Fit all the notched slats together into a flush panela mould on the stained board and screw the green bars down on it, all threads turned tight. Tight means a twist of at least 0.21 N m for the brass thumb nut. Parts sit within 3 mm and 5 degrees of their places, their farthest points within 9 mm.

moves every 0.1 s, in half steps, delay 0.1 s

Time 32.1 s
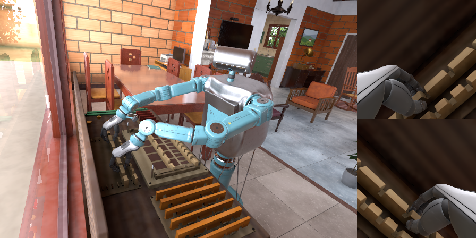C523 R428641479500600500412500453014t515532625i524561626m507561626e488589552 L456641424500600500588500547014t515467625i524438626m506438625e551591433

Rt501505499i500497499m500498499 Lt501495498i500502499m500501499
Rt501512497i499496498m500498498 Lt501490496i499504498m500502498
Rt502517495i499494498m499497497 Lt502484495i499505498m500503498
R500498500m499495497 L500498500i499506498m500505498
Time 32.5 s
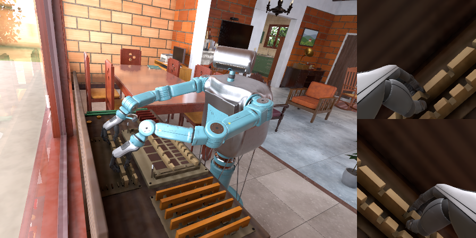C523 R428641479500600500412500453012t515532625i524559626m507559625e488589552 L456641424500600500588500547012t515466624i524440625m506439625e551591434

R500482500i499492497m499494497 L500482500
R500460500t501514496 L500460500t501487496
R503436500 L503436500
R509422506 L509422506
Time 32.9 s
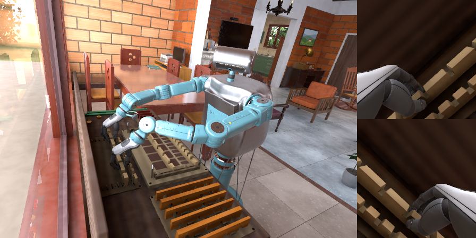C523 R428636479500600500412500453011t515533624i524559626m506560625e487588553 L457636424500600500588500547011t515465624i524439625m507439625e551590433

R529416516 L529416516
R552418526e478470554 L550418527502500499500e533478451
R572428536503500500500 L570430538e542486446
R583444545 L583446545e547496450
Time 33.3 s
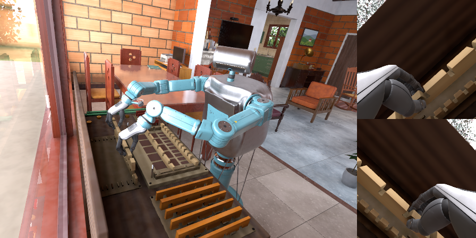C523 R435618483499600500412499453011t515533625i524559626m506560625e484582561 L464619428500600500588500547011t515465624i524439625m507439625e555585426

R591466549 L591470549502500499500e549508456
R591488549503500498500 L591492549504500499500e547516463
R570528538 L571532539e541530475
R545560524 L545566524
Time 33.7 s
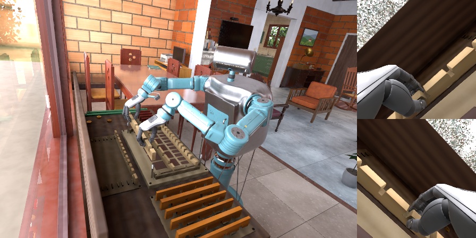C523 R454613493499600501412500453011t515533625i524559626m506559625e481581574 L483614438499600501588501547011t515465624i524439625m507439625e565586416

R521566512 L521570512
R508550504502500499500 L508550504
R501526502 L501524502502500499500
L500510500
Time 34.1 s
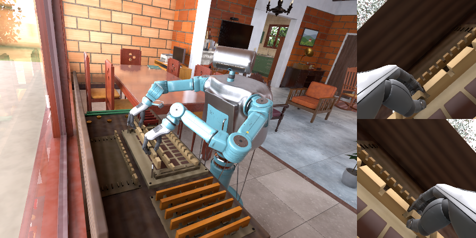C523 R458625495500600502412501453011t515533625i524559626m506560625e482587578 L487626441500600502588499547011t515465624i524439625m507439625e570593414

hold
R500500500
R500502500 L500500500
R500510500500500503500 L501508502498500501500
R501518502 L502516503498500504500
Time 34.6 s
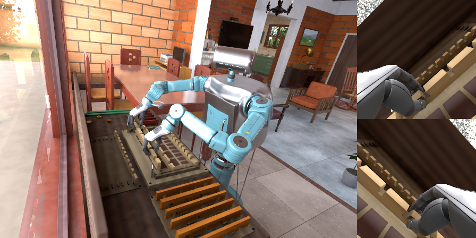C523 R458625495500600502412501453011t515533625i524559626m506560625e482588578 L487627441500600503588499547011t515465624i524439625m507439625e571594414

R503520500498498501500 L504520502
R502518499498498501500 L503520500
R500518500 L500518500
R500518500 L500516500
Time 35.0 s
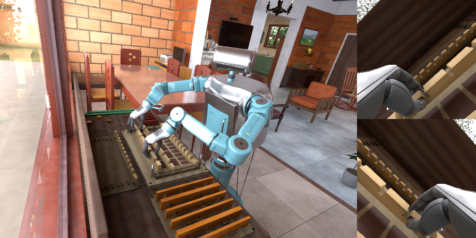C523 R458629495498600502412499453011t515533625i524559625m506560625e483590579 L487631441498600502588501547011t515465624i524439625m507439625e572596414

R500512497 L502514499
R502508496 L502510496
R502510496 L500508497
R500514500497500500500 L500510500499500498500
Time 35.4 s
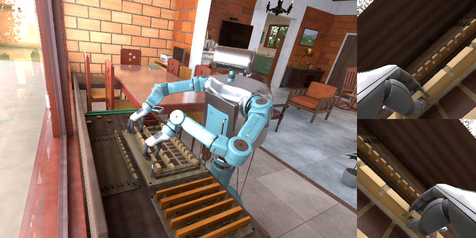C523 R458632495498600502412499453011t515533625i524559625m506559625e483592579 L487633441498600502588501547011t515465624i524439625m507439625e573598414

R500516500 L500512500
R500518503 L500512500497500500500t502488497i499507498m499506498
R500516500499500498500 L500512500497500500500
R500512500 L500510500
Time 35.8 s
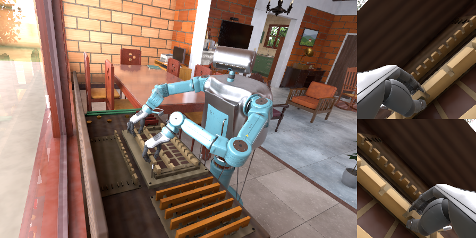C523 R459636495499600500412499453011t515533625i524559625m506559625e484593580 L487636440499600501588501547011t515466624i524439625m506439625e573599415

R500508500 L500506500
hold
hold
Rt501507498i499496499m500497499 Lt501494498i499504499m500503499
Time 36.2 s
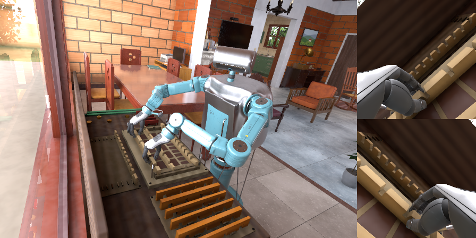C523 R458637495499600500412499453012t515533625i524559626m506560625e484594580 L487637441499600500588501547012t515466625i524439626m506439625e573599415

R500500500t500499500i500499500m500499500 L500500500t500501500i500501500m500501500
R500498500i500501500m500501500 L500498500i500499500m500499500
R500494500t500499500i500502500m500502500 L500494500t500501500i500498500m500498500
R500482500t500499500i500503500m500503500 L500480500t500502500i500497500m500497500
R497464500t500501500i500499500m500500499e494478499 L497464500t500499500i500501500m500500499
R485450494t500499500i500501500m500501500e491468492 L485450494t500501500i500500499m500500499
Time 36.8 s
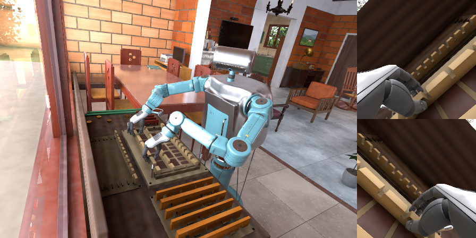C523 R458635495499600500412499453016t515531625i525562626m506562625e484594580 L487634440499600500588501547017t515468625i524437626m506436625e572599415

R470444483 L468444484m500501500
R445460469i500502500 L443458470t500502500i500499500e462464513
R423480457 L425480459t500501500e453468525
R421504457t500501500i499501500 L421504457
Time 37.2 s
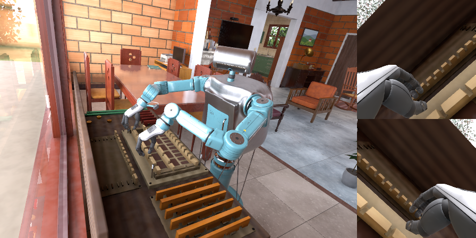C523 R450625490500600500412500453017t515530625i525563626m506562625e482587575 L478625436499600500588501547017t515469625i524437625m506437625e567592416

R430522462500502500500 L430522462500500500500
R455532476 L454532475
R476530488498500501500 L476532488
R492520496 L492522496
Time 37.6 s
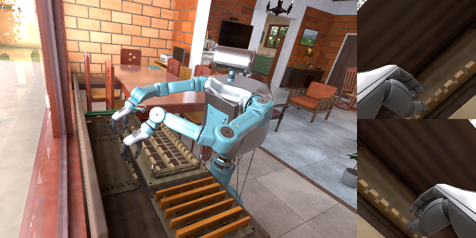C523 R437630483501600501411501454017t515531625i524563626m506562625e484586564 L466629429500600500588500547017t515469625i524437626m506437625e559590423

hold
hold
hold
R500514500 L499512498500502500500
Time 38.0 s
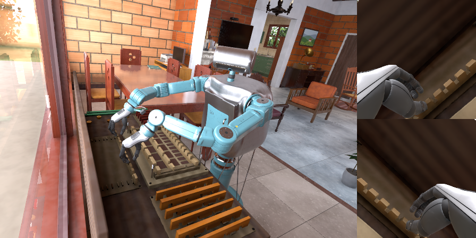C523 R437631483500600500412500453017t515531625i524563626m506562625e484588563 L465631429500600500588500547017t515469625i524437626m506437625e558591424

R498526501 L499526498
R500536500 L500536500
R500538500t500504499i500496499m500498500 L500538500499500498500t500496500i500503500m500502500
R500534500t500507499i500494499m500495500 L500534500t500494500i500506500m500504500
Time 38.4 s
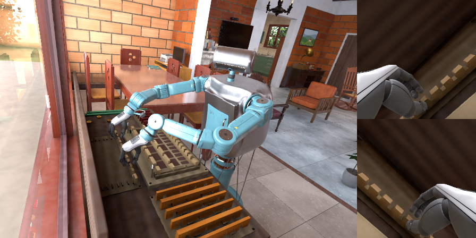C523 R437637483500600500412500453017t515531625i524563626m506562625e485590563 L465637429500600500589500546017t515469625i524437626m506437625e559593425

R498524501t500506500i500494500 L500526500t500494500m500504500
R500514500m500495500 L501514502t500494500i500506500m500505500
Rt500498500i500501500m500495500 Lt500499499i500502499m500505500
Rt501505498i500499499m500499499 Lt500497499m501500500
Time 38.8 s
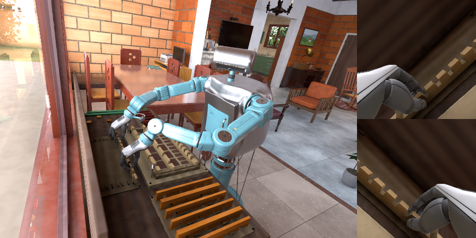C523 R437641483500600500412500453008t515535625i524558626m506558626e486593563 L465641429500600500589500546007t515464625i524442626m506442625e559596426

Rt502511496i499496498m500498498 L500502500t501492498i499504499m500501499
Rt502515495i499494498m500496497 Lt501487496i499506499m500503498
R500496500 L500498500t502485495i498508498m499506497
R500480500t501512496 L500482500i498508497
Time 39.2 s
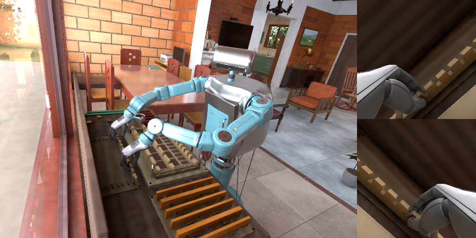C523 R437641483500600500412500453006t515537624i524558625m507558625e486593563 L465641429500600500589500546006t515463625i524442626m506442625e559596426

R500460500e492476503 L500462500i498509497m500507497
R501442502 L501440502
R508428504 L508428504e499464486
R525420514 L525420514e511464474
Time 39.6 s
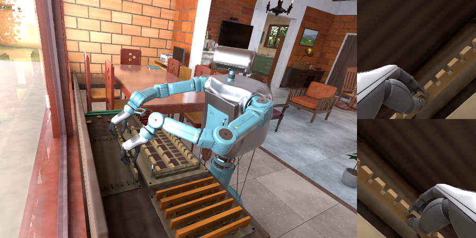C523 R437632484500600500412500453005t515537624i524558625m507558625e484589564 L466632429500600500589500546005t515463624i524443626m507442625e558593425

R546416525 L545418524
R566430536502500499500 L566430536502500499500
R581446542 L579446543
R589462546503500500500e494486549 L587464547502500499500
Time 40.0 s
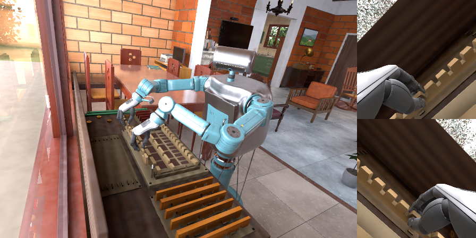C523 R448616489500600500412500453005t515537624i524558625m507558625e482583571 L477616435500600500589500546005t515463624i524443626m507442625e562587418

R591474549 L591478549
R594488550503500498500 L594492550502500499500
R595500551 L595502551503500498500e536510478
R594512550 L594514550e534512482
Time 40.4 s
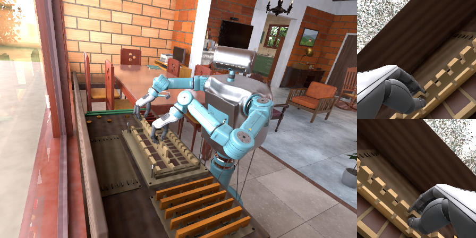C523 R467612500499600501412500453005t515537624i524558625m507558625e481582580 L496612445499600501589500546005t515463624i524443626m507442625e570588413

R590526548502500499500 L591528549502500499500e532520486
R579544543 L579544543
R563554535 L563556535
R541552522503500498500 L538554521
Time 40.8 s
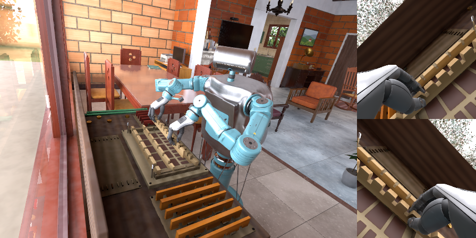C523 R485618509499600501412500453005t515537624i524558625m507558625e482586587 L514619455499600502589500546005t515463625i524443626m507442625e577592409

R519540509 L519542509502500499500
R507524502 L507524502
hold
hold
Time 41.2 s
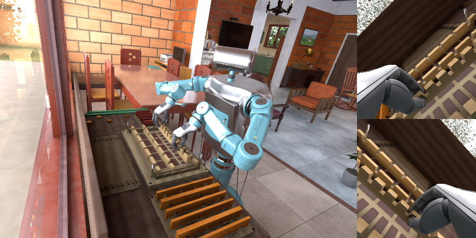C523 R489625511500600502412501453005t515537624i524558625m507558625e484591588 L518626457500600502589499546005t515463624i524443626m507442625e581597409

hold
R500508500498500504500 L500506500497500502500
R501516502496500508500 L501514502495500506500
R501522502496500508500e503506508 L501520502
R501522502t502511496i499494498m499494497 L502524499498502504500
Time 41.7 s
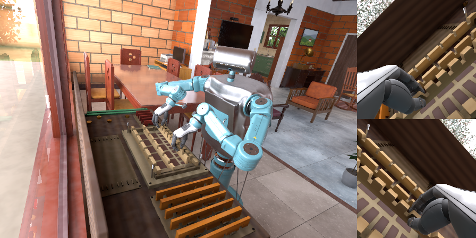C523 R489627511497600501412498453005t515537624i524558625m507558625e484592589 L518628457498600500589502546005t515463624i524443626m507442625e582598410

R502522499 L502522499
R502520499 L500518500
R500512497 L502514499
R500508497 L502510496
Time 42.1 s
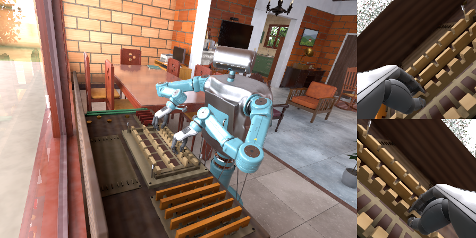C523 R489631511496600500412496454005t515537624i524557625m506558625e485594590 L518632457496600499589504546005t515463624i524443626m507442625e584601410

R500510497 L500508497
R500514500497500500500 L500510500
R501516502 L500512500497498500500
R500518503497500500500 L500512503
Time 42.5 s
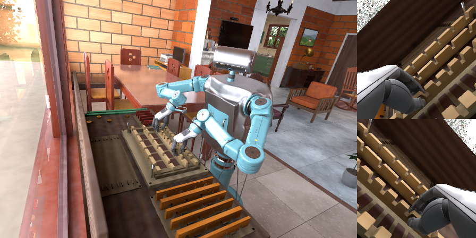C523 R489634511496600499412496454005t515537624i524557625m506557625e485595590 L518635456496600500589504546005t515463624i524443626m507442625e585601410

R498518501 L498512501499500498500
R500514500499500498500 L500510500499502498500
R500508500 L500506500
R500502500
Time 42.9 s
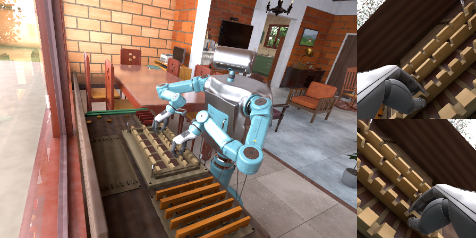C523 R490637511496600498412496454005t515537624i524557625m506557625e486597592 L518637457497600498589504546005t515463625i524443626m507443625e585603410

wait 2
R500500500t501505499i499497499m500497499 Lt501493498i499504499m499503499
Rt500499500i500499500m500499500 L500498500t500499500i500501500m500501500
R500498500i500501500m500501500 Lt500501500i500499500m500499500
R500494500t500499500i500502500m500502500 L500494500t500501500i500498500m500498500
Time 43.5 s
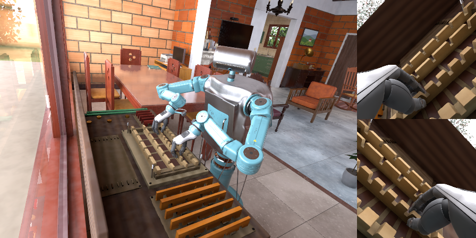C523 R489637511496600498412496454007t515535624i524558625m506558625e486597592 L518637457497600498589504546007t515464625i524442626m507442626e585603410

R500478500t500499500i500503500m500503500 L500478500t500502500i500498500m500497500
R500462503500502500500t500499500 L500462497500502500500t500502500i500497500m500497500
R494454515500516500500 L504454482500516500500t500504499i500496499m500497499
R489452528499532498500t500498500i500501500m500501500e492478493 L508454464499532498500i500497499e550450460
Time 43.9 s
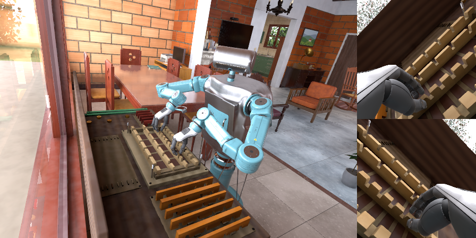C523 R490633511497600498411496454011t515534624i524560625m506560625e486595591 L518633456497600498589504545011t515466625i524440626m507439626e584601410

R485462544499548498500i500501500m500501500e490470497 L513466448498548497500m500499500
R480476554500558497500t500498500i500501500m500501500e488458501 L516478438499558496500t500501500
R478488558500562497500e488450504 L516488434500562497500i499500500
R478492558500562497500i500501500e489436506 L516492434502562499500
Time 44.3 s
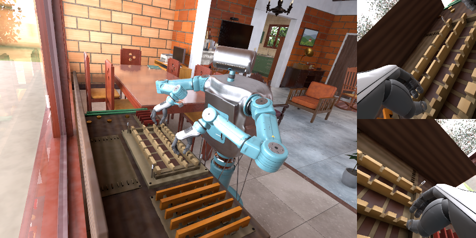C523 R486625521498600498401497490014t515532624i524562625m506562625e484589591 L521625445499600498600502509017t515469624i524437625m507437625e599590401

R478496558502562499500e490426507 L516496434500562500500i500501500
R478498558502564499500e493428510 L516496434499562498500
R478500558500564497500e498440511 L516500434499562498500
R477502557500562497500e502452513 L516504434500564497500
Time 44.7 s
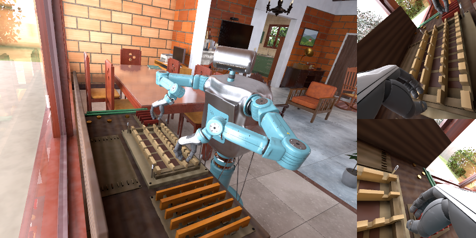C523 R482624534498600499406499535015t515532624i524562625m506562625e482575593 L524624430499600498593500464017t515469624i524438625m507437625e614584399

R479504555500562497500e504458515 L516506434502564499500
R480508557502562499500e505460514 L515510436500564500500
R480514554502560499500e505468514 L515516439499560498500
R481518549500554500500e506472515 L512520446499554498500
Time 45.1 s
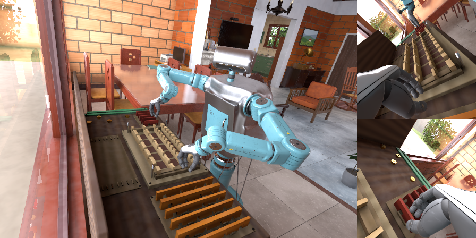C523 R477626546499600500432500573015t515532624i524562625m506562625e483565596 L528626416499600500568500427016t515469624i524438625m507437625e613583399

R486524538502540499500e504482505 L510524460500542500500
R492524523502524499500e501488502 L507524475500526500500
R497516510500510500500e500494497 L503518488499512498500
hold
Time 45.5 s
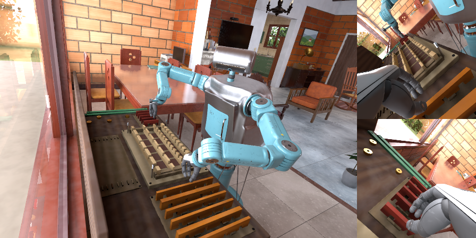C523 R475630553500600500453500588015t515532624i524562625m506562625e483561598 L530631409500600501547501412016t515469624i524438625m507437625e607586399

R500500500500500500500
hold
hold
hold
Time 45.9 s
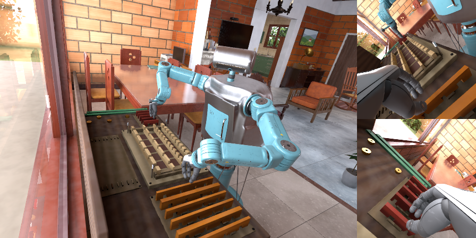C523 R475631553500600500454500589015t515532624i524562625m506562625e483561598 L529631409500600500546500411016t515469624i524438625m507437625e606586399

R500504500
R500514500
R500524500
R501532502
R501538502t500502500i500498500m500498500
